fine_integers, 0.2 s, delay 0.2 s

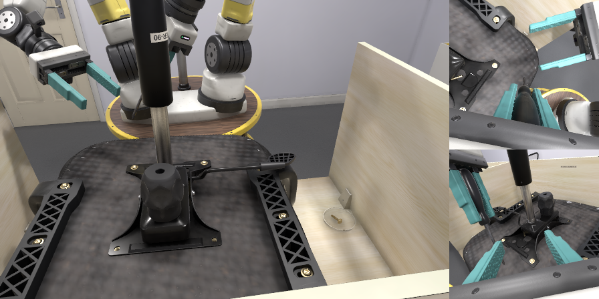R 451 -168 388, 61 69 -40, 76 -64 6, 74. L 441 -59 415, -14 -49 -86, -90 -30 32, 27. Camera 1071 21 645, -82 10 -56, 13 99 -2
45050,-16846,38837,-20911,-10218,-14080,7374,44057,-5890,41546,21832,-14514,2165,2739

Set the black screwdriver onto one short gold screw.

45069,-16841,38829,-20908,-10219,-14075,7374,45091,-7205,41340,20812,-18328,2566,0
